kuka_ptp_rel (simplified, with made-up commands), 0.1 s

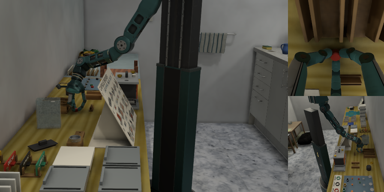R joints 63 24 45 43 -66 86, 330 -345 19, 0 0 -100, -97 -23 0, 18, tips 0 -18 152, 14 8 152, -14 8 152. Torso joints 837. Base. Camera 1470 1143 620, -72 -63 -27, -66 75 3

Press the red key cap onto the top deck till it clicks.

GRIP(1.9)
